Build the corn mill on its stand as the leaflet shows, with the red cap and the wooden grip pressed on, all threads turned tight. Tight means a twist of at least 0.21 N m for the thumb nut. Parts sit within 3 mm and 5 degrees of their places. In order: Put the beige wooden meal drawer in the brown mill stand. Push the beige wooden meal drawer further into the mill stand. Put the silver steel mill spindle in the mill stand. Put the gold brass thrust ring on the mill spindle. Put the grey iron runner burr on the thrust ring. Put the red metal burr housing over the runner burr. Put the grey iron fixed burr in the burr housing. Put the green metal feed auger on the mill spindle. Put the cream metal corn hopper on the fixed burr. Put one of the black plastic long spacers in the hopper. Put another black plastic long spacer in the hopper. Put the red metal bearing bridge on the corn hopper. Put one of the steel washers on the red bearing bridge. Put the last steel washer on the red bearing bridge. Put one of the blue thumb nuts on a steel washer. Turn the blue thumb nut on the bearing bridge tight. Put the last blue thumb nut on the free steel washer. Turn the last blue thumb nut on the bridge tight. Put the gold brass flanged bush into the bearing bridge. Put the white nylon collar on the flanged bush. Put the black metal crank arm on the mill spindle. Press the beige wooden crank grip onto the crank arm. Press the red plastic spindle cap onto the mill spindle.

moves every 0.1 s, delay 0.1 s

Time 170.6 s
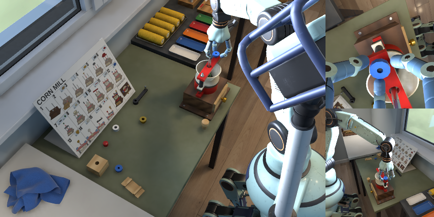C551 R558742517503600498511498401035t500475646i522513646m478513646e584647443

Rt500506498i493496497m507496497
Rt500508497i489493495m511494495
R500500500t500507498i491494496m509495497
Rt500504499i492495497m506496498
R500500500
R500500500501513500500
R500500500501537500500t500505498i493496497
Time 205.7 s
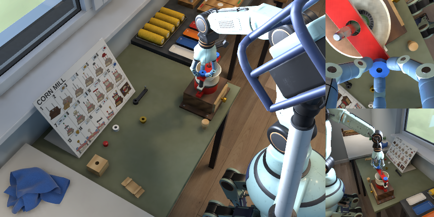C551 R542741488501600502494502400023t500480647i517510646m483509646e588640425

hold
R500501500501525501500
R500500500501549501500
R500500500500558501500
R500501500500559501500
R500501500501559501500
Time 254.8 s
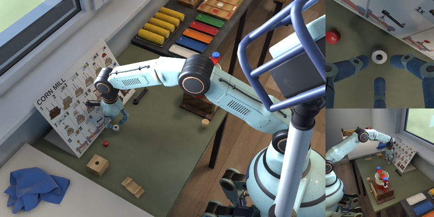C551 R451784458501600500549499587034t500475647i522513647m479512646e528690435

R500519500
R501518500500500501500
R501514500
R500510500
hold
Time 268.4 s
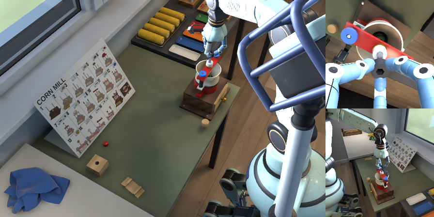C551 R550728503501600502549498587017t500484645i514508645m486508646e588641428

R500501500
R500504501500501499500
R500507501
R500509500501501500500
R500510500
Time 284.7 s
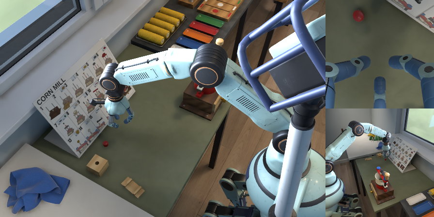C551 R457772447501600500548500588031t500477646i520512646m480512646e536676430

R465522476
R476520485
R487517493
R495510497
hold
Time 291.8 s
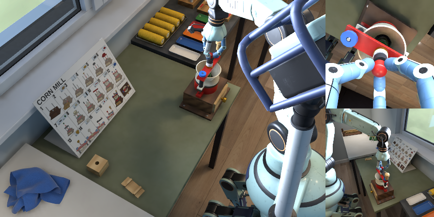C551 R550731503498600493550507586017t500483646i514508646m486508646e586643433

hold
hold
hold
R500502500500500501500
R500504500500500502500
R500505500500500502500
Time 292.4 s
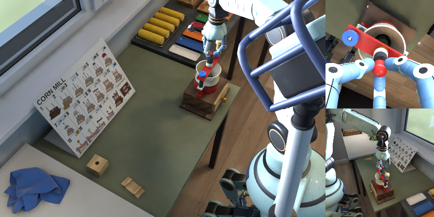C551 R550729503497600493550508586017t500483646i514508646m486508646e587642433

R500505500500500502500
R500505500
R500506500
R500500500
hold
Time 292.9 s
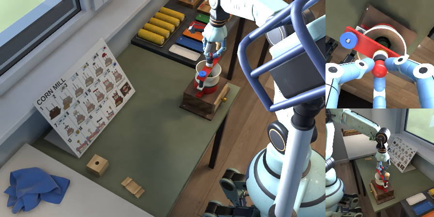C551 R550732503495600493550509586017t500483645i514507646m486507645e587642433

hold
hold
hold
hold
hold
R500496500
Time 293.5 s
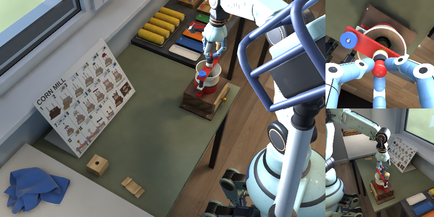C551 R550731503495600493549509586017t500483645i514508646m486507645e587642433

R500493500
R500495500
hold
Rm508496497
R500500500
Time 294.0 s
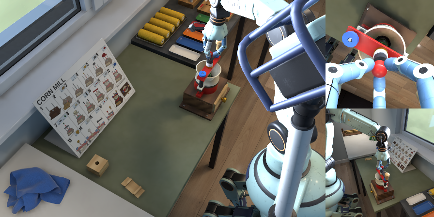C551 R550729503495600493549509586017t500483645i514508646m486507645e587642432

hold
R500502500499500501500
R500505500499500502500
R501506500499500502500
R501505500
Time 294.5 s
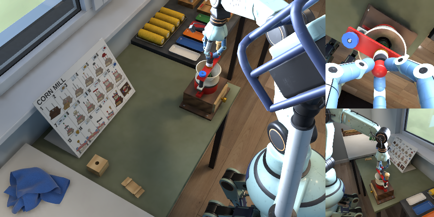C551 R550731503493599492549511586017t500483645i514508646m486508646e587642433

R500505500
R500500500
hold
hold
hold
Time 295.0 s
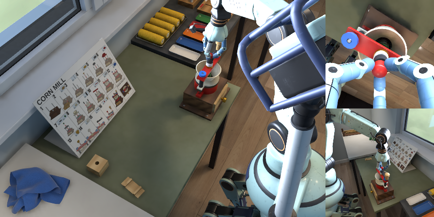C551 R550731503492599491549511586017t500483645i514508646m486508646e587642433

hold
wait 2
R500496500
R500493500
R500495500
hold
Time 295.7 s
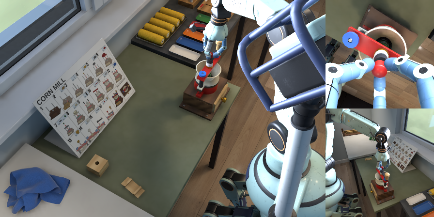C551 R550730503492599491549511586017t500483645i514508646m486508646e587642433

hold
hold
R501502500499500499500
R502504500499500498500
R501505500500500498500
R500506500
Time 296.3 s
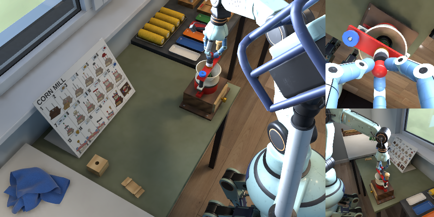C551 R550731503494599491550511586017t500483645i514508646m486508646e587642433

R500506500
R500505500
R500503500
hold
hold
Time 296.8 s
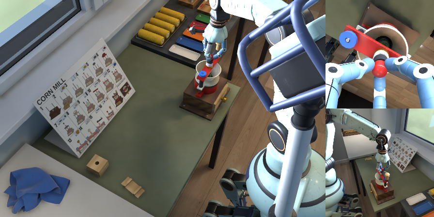C551 R550733503495599491550511586017t500483645i514508646m486508646e586643434

Rt500511495i488493494m512493493
R500502500t500520489i477487485m523487484
R500505500t500527482i468481474m532482473
R500506499t500527483m532482474
R500506499
Ri468482474m531483476
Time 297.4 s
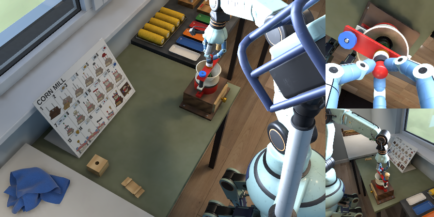C551 R550734503495599491550510586014t500485644i514507645m487507644e586643434

R500505500i468482475
hold
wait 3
R500503500
hold
R499502499t500520489i475486483m524487484
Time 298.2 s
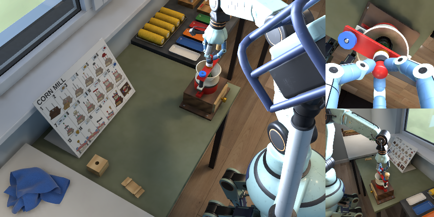C551 R550734503495599491549510586014t500485644i514507645m487507644e586643434

Rt500507497i490495496m509495496
Rt500499500i501500500m499500500
Rt500497500i503501500m498501500
Rt500497500i503501500m498501500
R500502500
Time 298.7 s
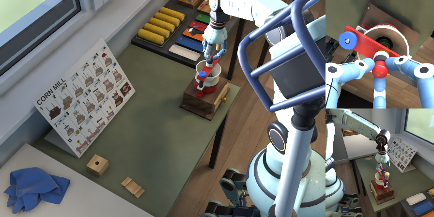C551 R550734503495599491550510586018t500483645i516508645m486508645e586643434

Rt500499500i501501500m499501500
hold
Rt500501500
Rt500499500i501501500m498501500
Rt500497501i502502501m497502501
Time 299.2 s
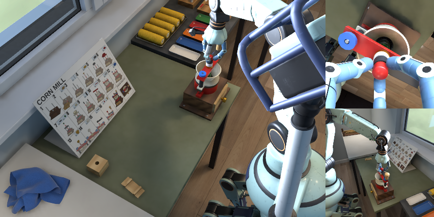C551 R550735503495599491550511586022t500481645i518509645m484509645e586643434

Rt500496501i503502501m496502501
Rt500497501
R500498500t500492501i506504501m493504501
R500488500t500481501i516510501m483510501
R501475499t500481501i517510501m483510501
R504462493501500499500t500486500i513508500
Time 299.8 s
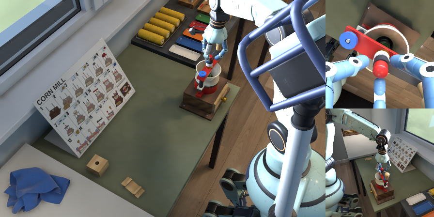C551 R550732503495599491550511586041t500471647i524514647m476514646e587643434

R509456485503500498500
R513462478504500497500
R515472474504500497500
R512482478503500497500
R508488485
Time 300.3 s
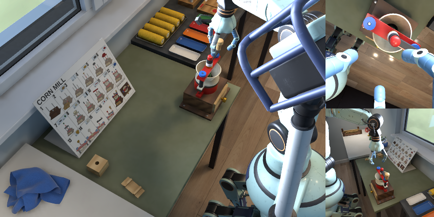C551 R556713494498600497550504587070t500457647i537522647m463521647e593638419

R504494493500500499500
hold
hold
hold
hold
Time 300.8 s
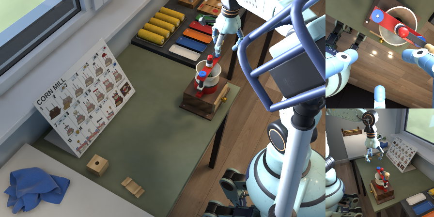C551 R558710490500600498550501587070t500457647i537522647m463521647e596637414

hold
hold
hold
hold
hold
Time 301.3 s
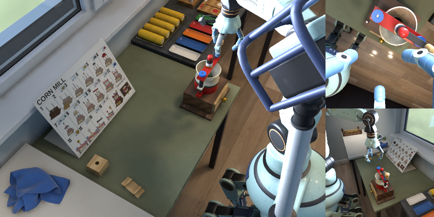C551 R558710490500600498550502587070t500457647i537522647m463521647e596637414

hold
hold
hold
hold
hold
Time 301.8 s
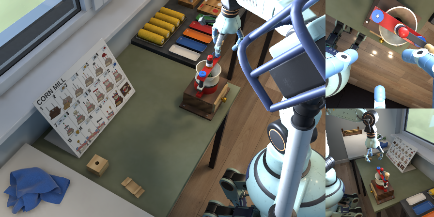C551 R558710490500600498550502587070t500457647i537522647m463521647e596637414

done
